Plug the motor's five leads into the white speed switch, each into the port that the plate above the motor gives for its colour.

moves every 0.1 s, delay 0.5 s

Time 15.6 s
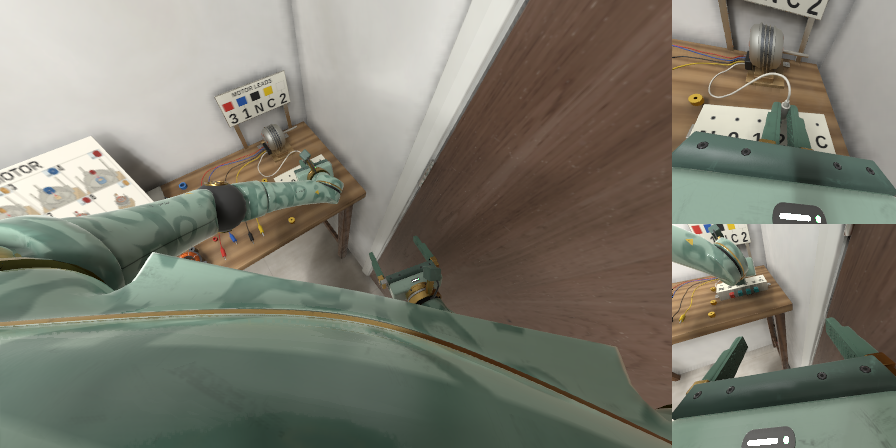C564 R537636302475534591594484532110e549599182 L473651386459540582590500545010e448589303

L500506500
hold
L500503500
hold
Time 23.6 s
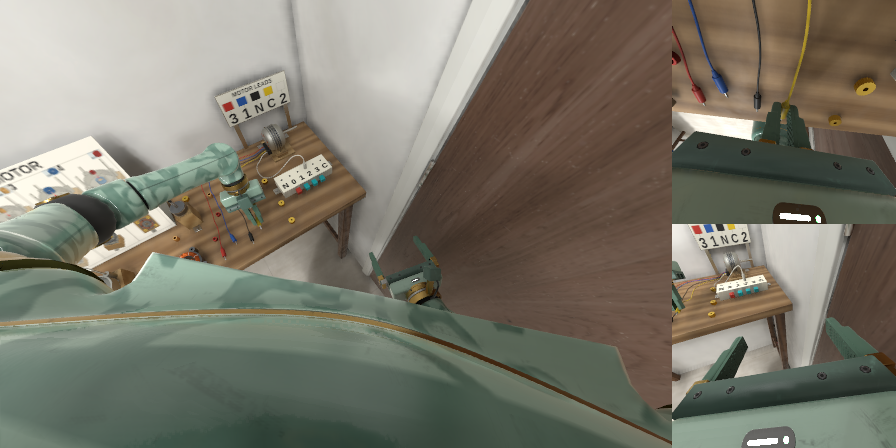C564 R537636302475534591594484532110e549599182 L439657333515595473589499545010e394579291

L516485525517503506500
L516486525517502506500
L518487524518502506500
L518489524518502507500
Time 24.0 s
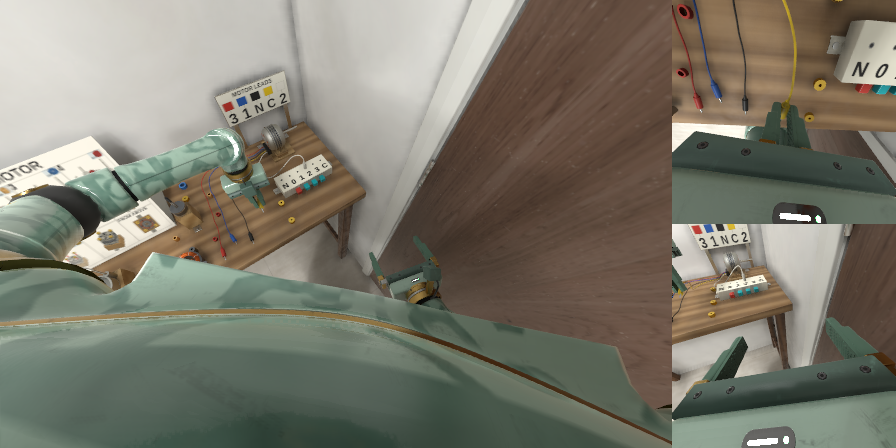C564 R537636302475534591594484532110e549599182 L444646344506600497591496542010e394576293

L518491524517502507500
L518492524517502506500
L519492524518503506500
L520493524518503506500
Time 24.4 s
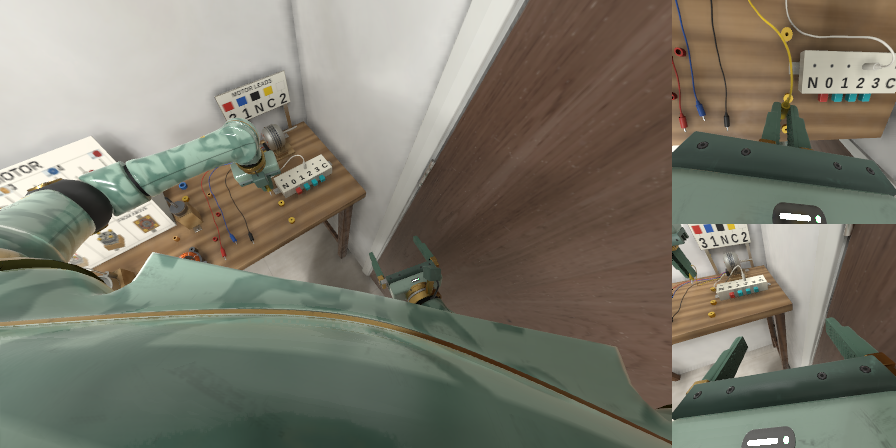C564 R537636302475534591594484531110e549599182 L451640355497597522593495537010e398578296

L521495525517502507500
L522497525517502507500
L522499525518503506500
L522501526518503506500
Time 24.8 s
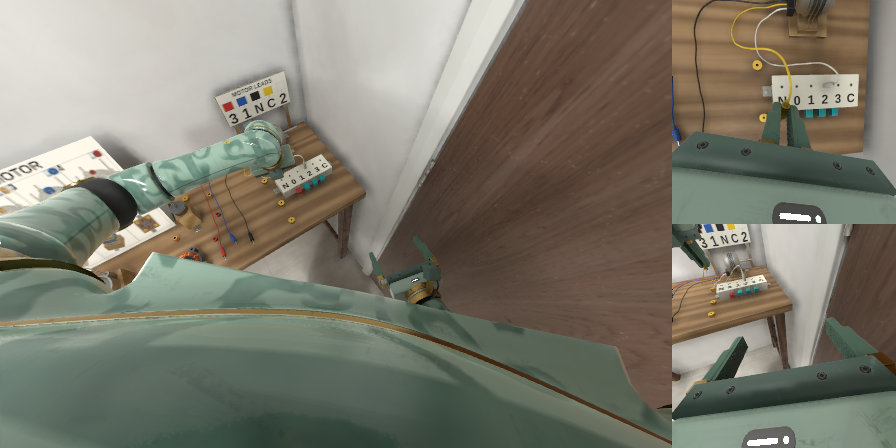C564 R537636302475534591594484531110e549599182 L459636365489588547594495533010e406582299

L523505526517502506500
L525508527517502506500
L526514527516502506500
L525521524513502505500
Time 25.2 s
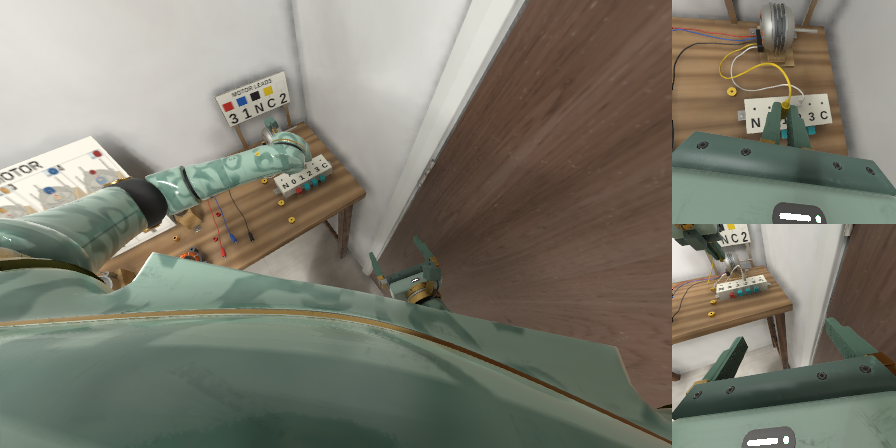C564 R537636302475534591594484531110e548599182 L468634377482571568596497528010e417585302

L519524517507502503500
L512525510
L505521504
L501516501
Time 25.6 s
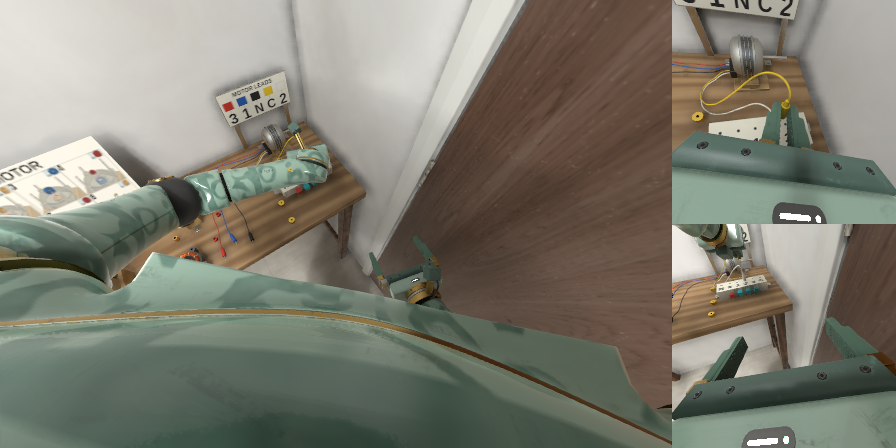C564 R537636302475534591594484531110e548598182 L478636389479550584597499525010e435587305

L499509499
L500503499
hold
hold
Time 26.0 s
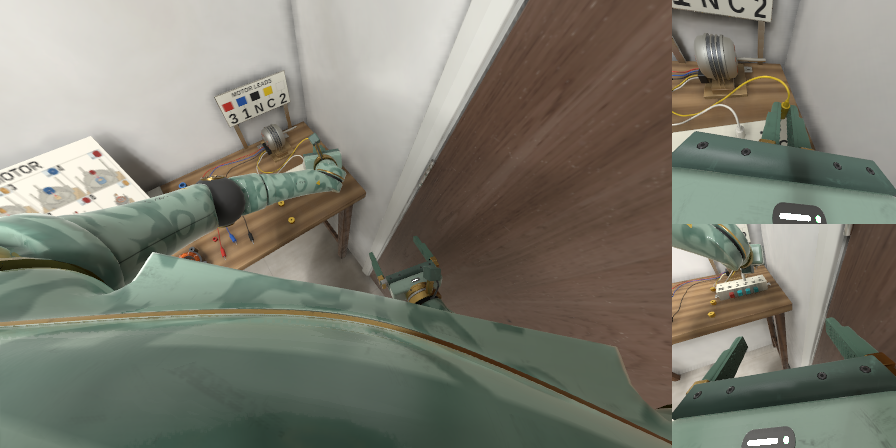C564 R537636302475534591594484531110e548598182 L486646395479541589597500523010e452587305

hold
L499503500
L499506499
L500506499
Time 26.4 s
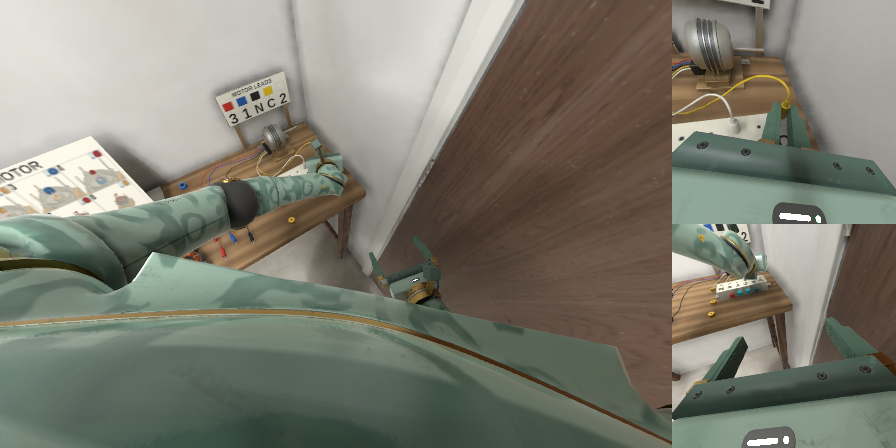C564 R537636302475534591594484531110e549599182 L486649395479541589597500523010e454588304

L501505499
L500505500
L500505500
L500505500
L500506500
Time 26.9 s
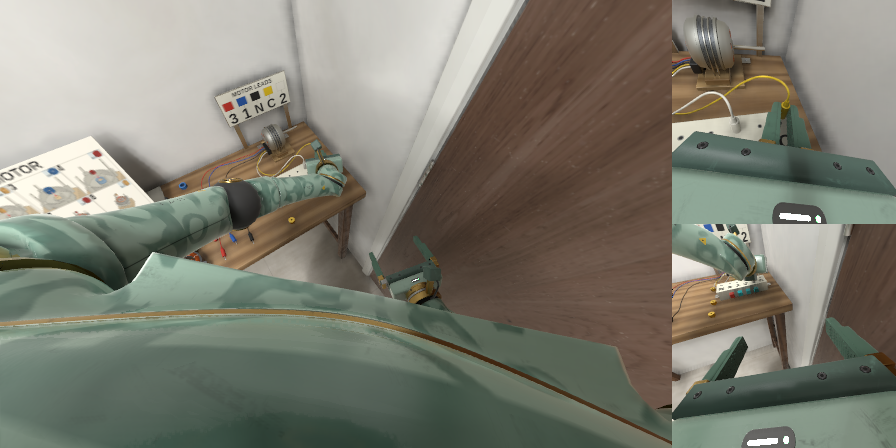C564 R537636302475534591594484532110e549599182 L486651395479541589597500523010e456588303

hold
hold
hold
L499506500
